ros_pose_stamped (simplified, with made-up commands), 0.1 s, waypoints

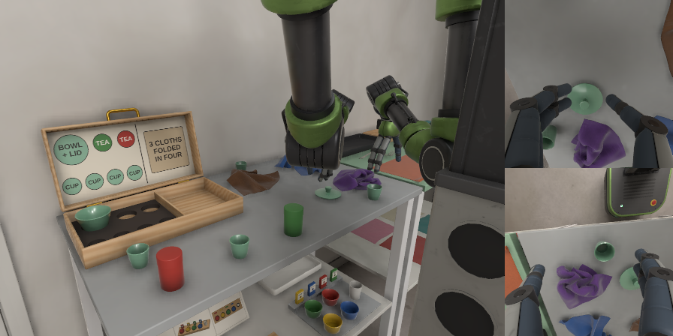R 299 -432 972, 0 0 -100, 0 100 0, 126, tips 0 -75 146, 12 74 147, -12 74 147. L 435 -256 938, 0 1 -100, 98 -19 0, 49, tips 0 34 145, 12 -33 147, -12 -33 146. Base. Camera -204 505 1290, 75 -58 -32, -62 -79 -1
right_pose: {position: {x: 0.2988, y: -0.4324, z: 0.9725}, orientation: {x: 0.001, y: -1.000, z: -0.002, w: 0.000}}
right_gripper: {position: 0.1261}
right_thumb: {thumb_x: 0.0000, thumb_y: -0.0749, thumb_z: 0.1456}
right_index: {index_x: 0.0115, index_y: 0.0737, index_z: 0.1467}
right_middle: {middle_x: -0.0115, middle_y: 0.0737, middle_z: 0.1467}
left_pose: {position: {x: 0.4350, y: -0.2561, z: 0.9377}, orientation: {x: -0.772, y: -0.636, z: -0.002, w: 0.002}}
left_gripper: {position: 0.0495}
left_thumb: {thumb_x: 0.0000, thumb_y: 0.0338, thumb_z: 0.1455}
left_index: {index_x: 0.0115, index_y: -0.0329, index_z: 0.1466}
left_middle: {middle_x: -0.0115, middle_y: -0.0326, middle_z: 0.1464}
base: {forward: 0.0000, left: 0.0000, turn_left: 0.000}

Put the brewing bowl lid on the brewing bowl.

right_pose: {position: {x: 0.2985, y: -0.4313, z: 0.9730}, orientation: {x: 0.001, y: -1.000, z: -0.002, w: 0.000}}
right_thumb: {thumb_x: 0.0000, thumb_y: -0.0748, thumb_z: 0.1456}
right_index: {index_x: 0.0115, index_y: 0.0736, index_z: 0.1468}
right_middle: {middle_x: -0.0115, middle_y: 0.0736, middle_z: 0.1468}
left_pose: {position: {x: 0.4205, y: -0.3040, z: 0.9277}, orientation: {x: -0.794, y: -0.607, z: 0.001, w: 0.000}}
left_gripper: {position: 0.0497}
left_thumb: {thumb_x: 0.0000, thumb_y: 0.0340, thumb_z: 0.1449}
left_index: {index_x: 0.0115, index_y: -0.0327, index_z: 0.1465}
left_middle: {middle_x: -0.0115, middle_y: -0.0324, middle_z: 0.1464}
base: {forward: -0.0001, left: -0.0007, turn_left: 0.001}
